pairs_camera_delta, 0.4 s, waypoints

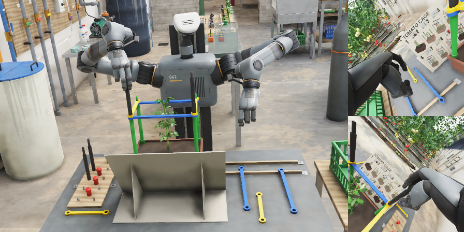R -180 -118 1455, 12 94 31, 19 28 -94, 30, tips 17 24 123, 26 70 125, 6 70 124, -13 40 66. L 275 30 1481, 8 91 40, 26 -41 88, 14, tips 17 -25 108, 26 -68 109, 6 -44 75, -13 -41 67. Base. Camera 910, -8 -91 -40

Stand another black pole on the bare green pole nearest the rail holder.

R: position x=-29 y=-48 z=-8 rotation rx=+0.2 ry=-0.1 rz=+0.2 grip=+1 thumb thumb_x=+0 thumb_y=+0 thumb_z=+0 index index_x=+0 index_y=+0 index_z=+0 middle middle_x=+0 middle_y=+0 middle_z=+0 ring ring_x=+0 ring_y=+1 ring_z=-1 | L: position x=+0 y=+0 z=+0 grip=+1 thumb thumb_x=+0 thumb_y=+1 thumb_z=+0 index index_x=+0 index_y=+0 index_z=+1 middle middle_x=+0 middle_y=+0 middle_z=+0 ring ring_x=+0 ring_y=+0 ring_z=+0 | base forward=+0 left=+0 turn_left=+0.0
